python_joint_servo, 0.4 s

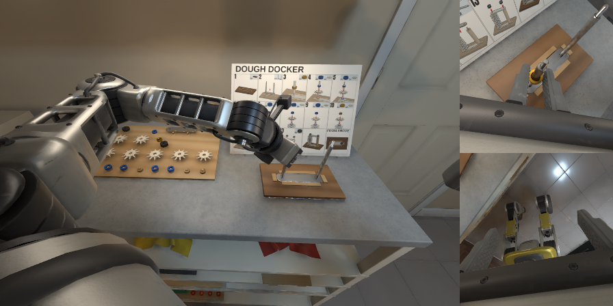R joints 108 34 -65 111 -60 116 -93, 319 -121 288, 0 0 -100, 0 -100 0, 110. L joints 85 53 -89 127 -133 64 63, 481 123 105, 66 -25 -71, -36 -93 0, 20. Torso joints 401. Base. Head 35 40. Camera 110 49 404, 63 44 -64, 57 -82 0
right.servo_j([1.894, 0.601, -1.131, 1.943, -1.049, 2.017, -1.617])
right.gripper.move(0.110)
left.servo_j([1.490, 0.920, -1.562, 2.212, -2.323, 1.119, 1.092])
left.gripper.move(0.020)
torso.move(0.401)
base.move(0.000, 0.000, 0.000)
head.move(0.612, 0.697)

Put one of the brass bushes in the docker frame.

right.servo_j([1.885, 0.605, -1.135, 1.955, -1.055, 2.010, -1.616])
left.servo_j([1.340, 0.903, -1.641, 2.163, -2.547, 1.026, 1.165])
left.gripper.move(0.012)
torso.move(0.405)
